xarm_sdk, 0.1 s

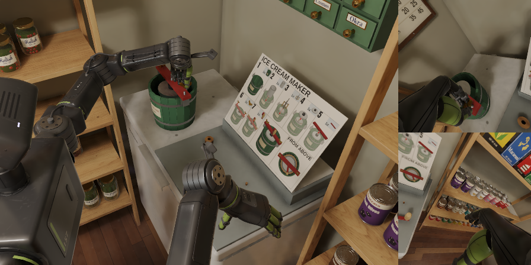R 523 -52 1146, 0 0 -100, 100 0 0, 96, tips 15 -12 123, 21 106 124, 4 106 125, -13 107 122, -28 104 102. L 408 565 1110, 1 0 -100, -5 -100 0, 7, tips 16 -35 124, 21 -55 126, 4 -59 125, -13 -52 122, -28 -53 109. Base. Camera 384 -481 1852, 5 72 -69, 100 -7 0
right.set_servo_cartesian([523.0, -51.6, 1146.2, -179.8, 0.1, 90.0])
right.set_gripper_position(850)
right.move_thumb(14.9, -12.0, 123.1)
right.move_index(21.1, 105.6, 124.2)
right.move_middle(3.9, 106.3, 125.3)
right.move_ring(-12.5, 106.7, 121.6)
right.move_little(-28.2, 104.4, 102.2)
left.set_servo_cartesian([408.1, 564.6, 1110.0, 179.8, -0.3, -2.8])
left.set_gripper_position(58)
left.move_thumb(15.9, -35.2, 124.2)
left.move_index(21.0, -54.9, 125.8)
left.move_middle(4.2, -58.6, 124.8)
left.move_ring(-12.6, -52.1, 121.9)
left.move_little(-27.8, -53.3, 109.3)
base.move(0.0, 0.0, 0.0)

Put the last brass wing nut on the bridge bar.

right.set_servo_cartesian([523.1, -51.7, 1146.8, -179.8, 0.1, 90.0])
left.set_servo_cartesian([397.5, 581.2, 1107.1, 179.9, -0.4, 0.1])
left.set_gripper_position(0)
left.move_thumb(14.9, -50.2, 119.2)
left.move_index(20.2, -45.2, 122.1)
left.move_middle(4.5, -55.1, 123.2)
left.move_ring(-12.7, -49.8, 120.8)
left.move_little(-27.7, -54.1, 109.3)
base.move(0.0, 0.1, 0.0)
